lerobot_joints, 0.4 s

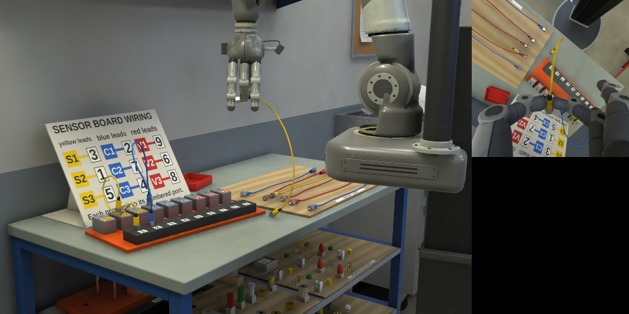R joints 3 5 -17 116 -17 69 -149, 464 -143 329, 1 0 -100, -33 94 0, 6, tips 0 -17 158, 30 95 176, 0 12 159, -30 94 176. Torso joints 865. Base. Camera -159 1385 506, 38 -90 -20, -92 -39 1
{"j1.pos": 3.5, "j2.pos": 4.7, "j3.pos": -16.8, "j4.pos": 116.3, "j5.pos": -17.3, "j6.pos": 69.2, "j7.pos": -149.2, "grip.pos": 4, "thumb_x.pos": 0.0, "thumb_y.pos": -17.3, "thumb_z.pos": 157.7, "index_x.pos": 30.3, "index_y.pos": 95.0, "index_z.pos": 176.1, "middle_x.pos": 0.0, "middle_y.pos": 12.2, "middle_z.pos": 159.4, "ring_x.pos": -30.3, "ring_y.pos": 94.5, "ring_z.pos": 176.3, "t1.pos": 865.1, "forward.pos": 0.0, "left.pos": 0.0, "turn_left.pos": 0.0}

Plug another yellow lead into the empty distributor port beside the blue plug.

{"j1.pos": -0.6, "j2.pos": 9.7, "j3.pos": -11.8, "j4.pos": 121.2, "j5.pos": -12.3, "j6.pos": 57.3, "j7.pos": -150.8, "grip.pos": 0, "thumb_x.pos": 0.0, "thumb_y.pos": -8.6, "thumb_z.pos": 152.8, "index_x.pos": 30.3, "index_y.pos": 94.9, "index_z.pos": 176.1, "middle_x.pos": 0.0, "middle_y.pos": -1.5, "middle_z.pos": 151.6, "ring_x.pos": -30.3, "ring_y.pos": 94.4, "ring_z.pos": 176.3, "t1.pos": 865.1, "forward.pos": 0.0, "left.pos": 0.0, "turn_left.pos": 0.0}
